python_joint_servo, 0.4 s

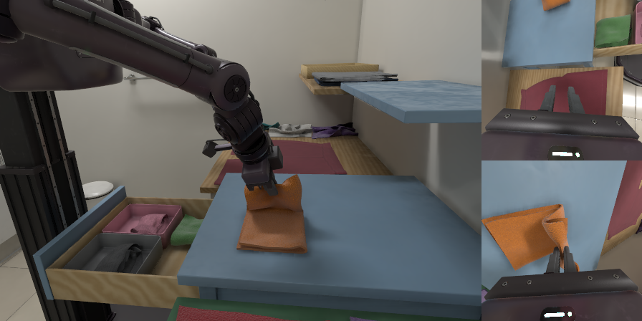R joints 78 46 -104 92 -35 1 -43, 552 -103 239, 26 49 -83, 0 86 51, 7. L joints 90 102 -115 122 -34 4 9, 412 325 299, 45 -42 -79, -87 0 -50, 24. Torso joints 794. Base. Camera 574 -691 510, -14 93 -33, 99 14 -4
right.servo_j([1.362, 0.801, -1.816, 1.608, -0.617, 0.021, -0.746])
right.gripper.move(0.007)
left.servo_j([1.570, 1.777, -2.001, 2.134, -0.601, 0.072, 0.155])
left.gripper.move(0.024)
torso.move(0.794)
base.move(0.000, 0.000, 0.000)

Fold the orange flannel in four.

right.servo_j([1.248, 0.905, -1.791, 1.529, -0.441, 0.255, -0.840])
right.gripper.move(0.005)
left.servo_j([1.570, 1.776, -2.001, 2.134, -0.601, 0.072, 0.155])
